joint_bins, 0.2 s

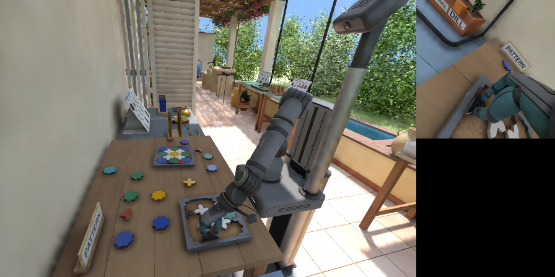R joints -77 24 -35 117 -38 23 82, 416 268 29, 0 0 -100, 100 -3 0, 6, tips 13 25 105, 13 50 106, 5 37 56. Torso joints 526. Base. Camera 555 651 561, -25 -87 -43, -97 25 7

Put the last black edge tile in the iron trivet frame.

128 130 128 128 128 126 129 0 128 128 128 128 128 128 128 128 128 128 128 128 128
